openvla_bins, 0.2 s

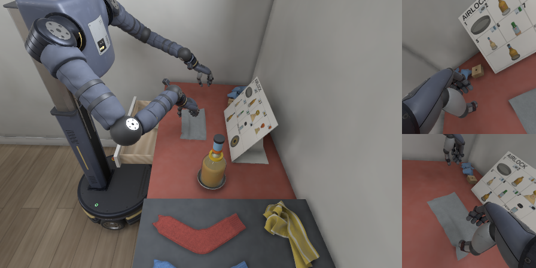R -81 -110 1091, -22 57 80, 82 -34 46, 49, tips 15 15 124, 21 79 126, 4 79 125, -13 79 121, -28 81 109. L 26 -308 1287, 6 71 70, -99 13 -5, 27, tips 15 -26 124, 21 -68 126, 4 -68 125, -12 -68 122, -27 -70 109. Base. Camera 1572, 8 -72 -69

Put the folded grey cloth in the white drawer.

132 124 133 124 116 112 131 128 128 128 128 128 128 128 128 128 128 128 128 128 128 128 128 128 128 128 128 128 71 128 128 128 128 128 128 128 128 128 128 128 128 128 128 128 128 128 128
